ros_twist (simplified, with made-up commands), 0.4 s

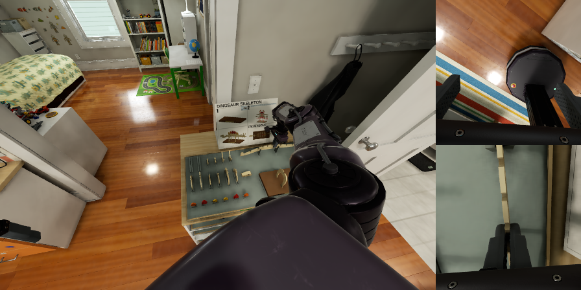R 355 -722 900, 0 0 -100, 87 -49 0, 4. L 420 275 1220, 0 0 -100, 0 -100 0, 110. Base. Head -40 48. Camera 116 -53 1588, 51 -43 -75, -64 -77 0

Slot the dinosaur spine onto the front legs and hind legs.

right_twist: {linear: {x: 0.000, y: -0.001, z: 0.053}, angular: {x: 0.00, y: 0.00, z: 0.00}}
right_gripper: {position: 0.000}
left_twist: {linear: {x: 0.000, y: 0.000, z: 0.000}, angular: {x: 0.00, y: 0.00, z: 0.00}}
left_gripper: {position: 0.110}
cmd_vel: {linear: {x: 0.000, y: 0.000}, angular: {z: 0.000}}
head: {pan: 0.00, tilt: 0.00}
